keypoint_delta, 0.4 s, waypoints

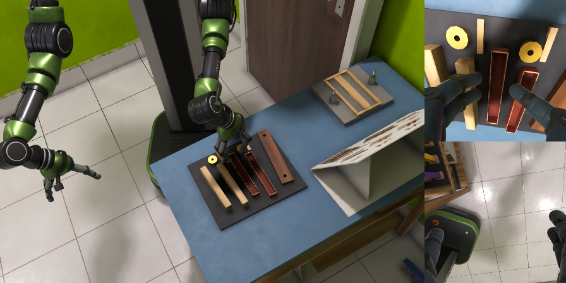R -533 987 542, 0 100 -2, -92 -1 -40, 126, tips 0 -75 146, 12 74 147, -12 74 147. L -44 1045 660, 1 98 -18, 90 7 44, 34, tips 0 27 145, 12 -25 147, -12 -25 147. Base. Camera 1122, -9 82 56, 99 11 0

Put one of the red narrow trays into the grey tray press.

R500500500500500500500500500 L501535479492500541507508547t500495499i500506499m500506499 B500500500
